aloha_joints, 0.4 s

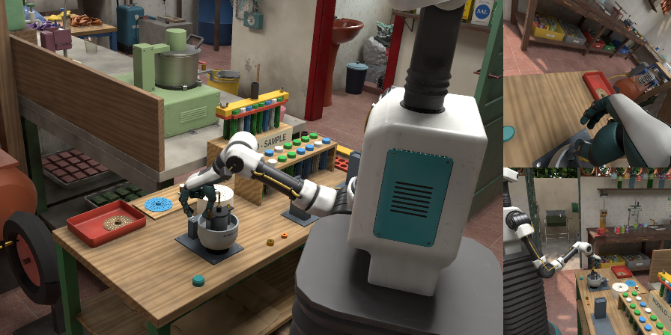R joints 8 23 107 24 -76 1, 482 -321 144, 1 0 -100, 99 11 1, 25, tips 17 29 124, 24 69 125, 6 69 125, -10 41 66, -22 39 59. Torso joints 447. Base. Camera 45 845 881, 22 -87 -43, -96 -27 6
[0.139, 0.394, 1.874, 0.419, -1.335, 0.014, 0.26, 0.017, 0.029, 0.124, 0.024, 0.069, 0.125, 0.006, 0.069, 0.125, -0.010, 0.041, 0.066, -0.022, 0.039, 0.059, 0.447, 0.000, 0.000, 0.000]

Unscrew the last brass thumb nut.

[0.059, 0.498, 1.930, 0.491, -1.292, 0.068, 0.30, 0.016, 0.024, 0.124, 0.024, 0.069, 0.125, 0.006, 0.069, 0.125, -0.010, 0.040, 0.066, -0.021, 0.039, 0.059, 0.447, 0.000, 0.000, 0.000]
